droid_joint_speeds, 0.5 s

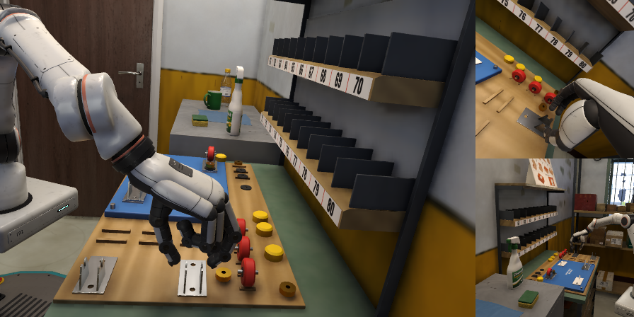R joints 29 27 79 26 59 -86, 731 -218 80, 10 3 -99, 93 34 10, 44, tips 21 33 176, 33 99 178, 9 99 178, -14 58 94, -30 55 85. Torso joints 338. Base. Camera 888 -692 423, -20 93 -31, 96 24 12

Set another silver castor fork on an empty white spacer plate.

[0.00, 0.01, -0.01, 0.00, 0.00, 0.00, 0.67, 0.000, 0.000, 0.000, 0.000, 0.000, 0.000, 0.000, 0.000, 0.000, 0.000, 0.000, 0.000, 0.000, 0.000, 0.000, 0.000, 0.000, 0.000, 0.000]
